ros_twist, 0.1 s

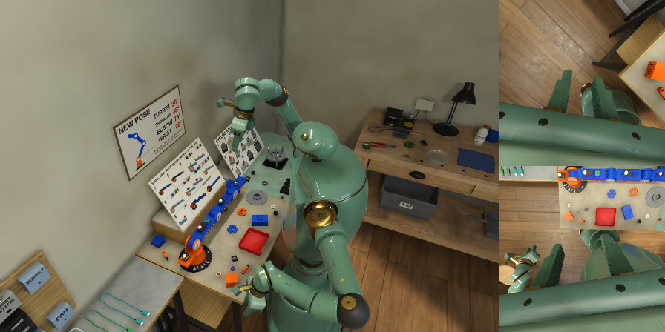R 343 34 684, 19 -3 -98, -19 -98 -1, 52. L 311 393 213, 34 3 -94, 10 -99 1, 28. Base. Camera 286 1020 1354, 1 -79 -62, -100 -1 -1

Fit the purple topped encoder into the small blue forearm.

right_twist: {linear: {x: 0.191, y: 0.001, z: -0.189}, angular: {x: 0.04, y: 0.01, z: -0.96}}
right_gripper: {position: 0.034}
left_twist: {linear: {x: 0.000, y: 0.000, z: 0.000}, angular: {x: 0.00, y: 0.00, z: 0.00}}
left_gripper: {position: 0.028}
cmd_vel: {linear: {x: 0.000, y: 0.000}, angular: {z: 0.00}}
